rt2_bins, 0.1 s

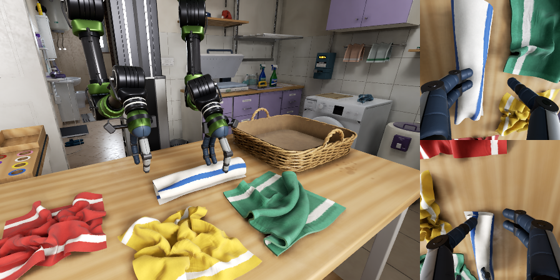R 534 -170 978, 0 0 -100, -100 1 0, 44, tips 0 -31 145, 12 30 147, -12 30 146. L 612 33 957, 14 -1 -99, 99 0 14, 60, tips 0 40 145, 12 -38 146, -12 -38 146. Base. Camera 1108 -289 1263, -80 47 -36, 51 86 0

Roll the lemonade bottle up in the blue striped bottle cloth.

0 128 128 128 128 128 128 166 128 128 128 128 128 128 128 128 128 131 128 127 128 128 128 130 128 128 128 128 128 128 128 128 128 128 128 128
